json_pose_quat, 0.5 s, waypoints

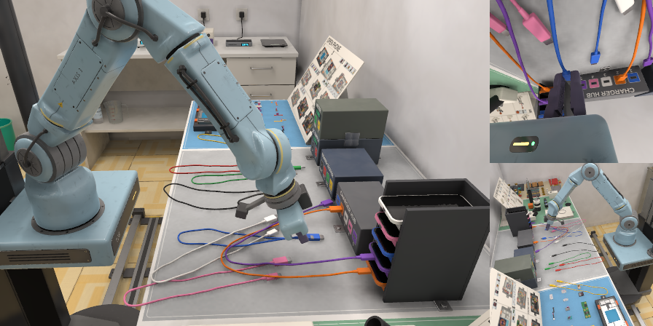R 597 -190 57, 42 0 -91, 0 100 0, 10. Base. Camera 461 -761 532, 4 87 -48, 100 -4 0
{"arm": {"position": [0.597, -0.190, 0.057], "rotation": [0.214, 0.000, 0.977, 0.001], "gripper": 0.010}, "base": [0.000, 0.000, 0.000]}

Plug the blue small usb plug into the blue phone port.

{"arm": {"position": [0.653, -0.253, 0.104], "rotation": [0.213, 0.001, 0.977, 0.001], "gripper": 0.000}}
